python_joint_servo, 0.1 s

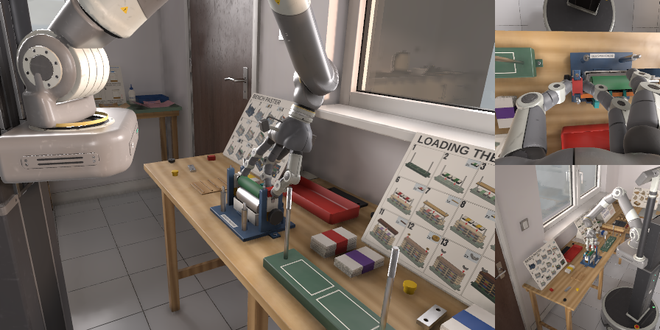R joints 21 45 36 108 -45 68 -92, 482 63 131, -35 -2 -94, -22 97 6, 18, tips 0 -22 175, 30 94 176, 0 19 178, -30 94 176. Torso joints 755. Base. Camera 236 -723 463, 21 92 -32, 98 -22 2
arm.servo_j([0.367, 0.791, 0.629, 1.881, -0.790, 1.190, -1.613])
arm.gripper.move(0.018)
arm.move_thumb(0.000, -0.022, 0.175)
arm.move_index(0.030, 0.094, 0.176)
arm.move_middle(0.000, 0.019, 0.178)
arm.move_ring(-0.030, 0.094, 0.176)
torso.move(0.755)
base.move(0.000, 0.000, 0.000)

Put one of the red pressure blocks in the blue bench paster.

arm.servo_j([0.375, 0.762, 0.641, 1.885, -0.780, 1.215, -1.630])
arm.gripper.move(0.025)
arm.move_thumb(0.000, -0.025, 0.175)
arm.move_index(0.030, 0.095, 0.176)
arm.move_middle(0.000, 0.023, 0.178)
arm.move_ring(-0.030, 0.095, 0.176)
